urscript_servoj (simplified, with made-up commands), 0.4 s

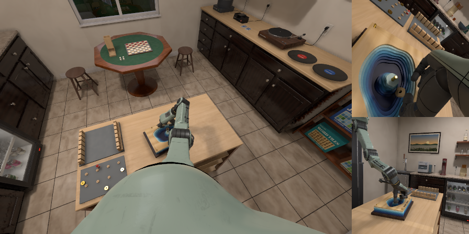R joints 14 41 36 36 -87 -115, 668 -23 69, 7 0 -100, -7 100 0, 19, tips 22 30 129, 23 83 130, 8 53 90, -13 48 79. Torso joints 783. Base. Camera 104 -11 954, 59 -9 -81, -15 -99 0
servoj([0.2367, 0.7121, 0.6266, 0.6296, -1.5144, -1.9985])
rq_move(213)
set_thumb([0.022, 0.030, 0.129])
set_index([0.023, 0.083, 0.130])
set_middle([0.008, 0.053, 0.090])
set_ring([-0.013, 0.048, 0.079])
set_torso([0.783])
set_base([0.000, 0.000, 0.0000])

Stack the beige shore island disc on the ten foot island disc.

servoj([0.2623, 0.5159, 0.9566, 0.6906, -1.4819, -2.0869])
rq_move(212)
set_thumb([0.022, 0.029, 0.129])
set_base([0.000, 0.000, -0.0002])
